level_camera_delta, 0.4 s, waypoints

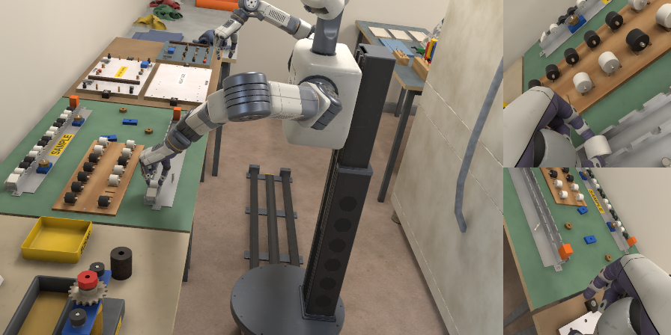R -36 588 1952, 0 100 0, -77 0 -63, 25, tips 15 19 124, 15 75 125, 6 43 74, -10 40 66, -21 39 59. L -194 777 1276, 0 100 0, 100 0 0, 11, tips 15 -27 124, 15 -61 125, 6 -45 63, -10 -43 56, -22 -42 50. Base. Camera 813, 6 48 88, 99 -12 0

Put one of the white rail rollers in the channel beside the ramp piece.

R500500500t500501501m500500500r500500500l500500500 L500505500500500500489t501485496i502513495m500500500r500501500l500500500
